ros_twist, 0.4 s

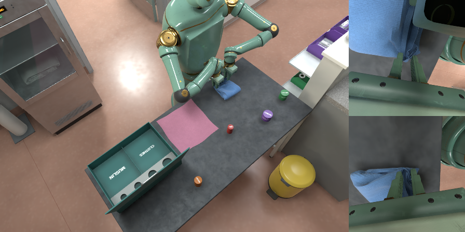R 289 -46 32, 6 6 -100, -100 -1 -7, 19. L 290 58 33, 6 -7 -100, -100 -1 -6, 19. Base. Camera 981 -820 1398, -43 26 -86, 62 78 -8

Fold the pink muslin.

right_twist: {linear: {x: -0.032, y: 0.000, z: -0.003}, angular: {x: 0.00, y: 0.13, z: 0.00}}
right_gripper: {position: 0.019}
left_twist: {linear: {x: -0.034, y: 0.000, z: -0.001}, angular: {x: 0.00, y: 0.12, z: 0.00}}
left_gripper: {position: 0.019}
cmd_vel: {linear: {x: 0.000, y: 0.000}, angular: {z: 0.000}}
